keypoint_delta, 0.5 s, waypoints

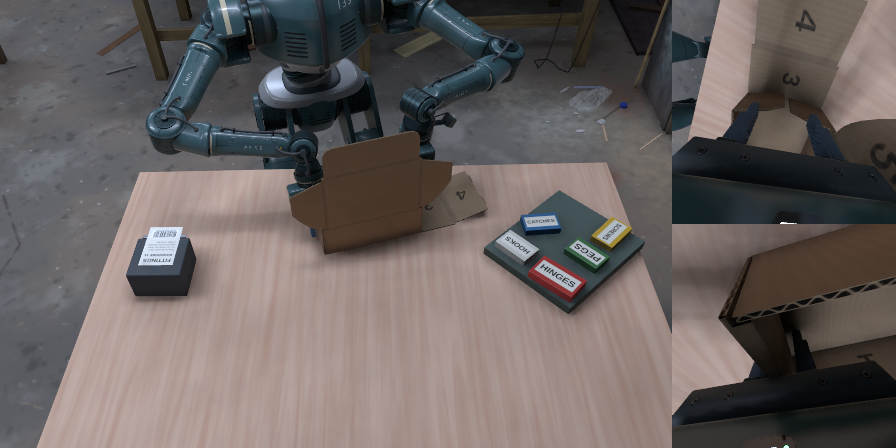R -106 1094 1035, 10 94 -32, 97 -2 25, 24. L 121 1019 1115, 0 100 0, 25 1 -97, 67. Base. Camera 1896, -5 72 69, 100 6 0

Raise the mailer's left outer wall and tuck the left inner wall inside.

R501509500497498498497499498 L537482509504500544499501451 B500500500
